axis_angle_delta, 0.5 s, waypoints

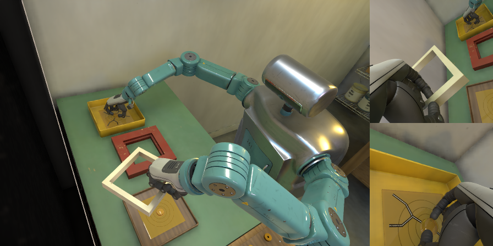R 683 -411 8, 0 3 -100, 83 -56 -2, 12, tips 17 28 107, 18 64 108, 6 45 63. L 642 183 303, 0 0 -100, -64 77 0, 0, tips 18 -35 106, 18 -58 109, 6 -35 74. Base. Camera 764 431 782, -35 -64 -68, -93 34 16

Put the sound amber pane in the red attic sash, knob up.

right position: -0.1 0.5 4.2; rotation: 0.02 -0.08 1.00 0.8; gripper: 2.5; thumb: -0.2 -1.0 0.0; index: -0.2 1.2 -0.1; middle: 0.0 0.0 0.5
left position: 0.0 0.0 0.0; rotation: -0.71 -0.70 0.05 0.1; thumb: 0.2 -1.4 -0.9; index: 0.4 1.6 -1.1; middle: 0.0 0.0 0.0
